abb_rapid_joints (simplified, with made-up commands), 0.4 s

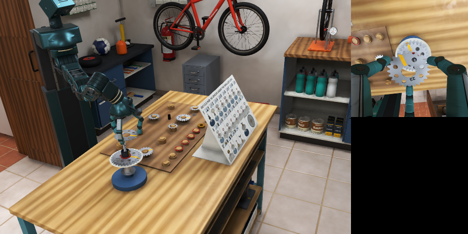R joints 4 79 40 42 -108 114, 678 30 221, 0 0 -100, -18 -98 0, 90, tips 0 -55 153, 45 26 153, -45 26 152. Torso joints 590. Base. Camera 1764 -381 849, -77 46 -45, 54 84 -7
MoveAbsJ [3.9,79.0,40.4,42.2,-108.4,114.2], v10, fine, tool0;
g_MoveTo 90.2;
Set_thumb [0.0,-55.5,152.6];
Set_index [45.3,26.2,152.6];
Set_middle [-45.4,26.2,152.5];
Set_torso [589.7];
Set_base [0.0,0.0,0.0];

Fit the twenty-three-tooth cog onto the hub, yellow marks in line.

MoveAbsJ [5.1,79.8,38.6,42.1,-107.9,113.2], v40, fine, tool0;
g_MoveTo 75.2;
Set_thumb [0.0,-53.0,152.6];
Set_index [39.8,23.9,152.3];
Set_middle [-39.8,21.4,151.8];
Set_base [-0.3,0.0,0.0];
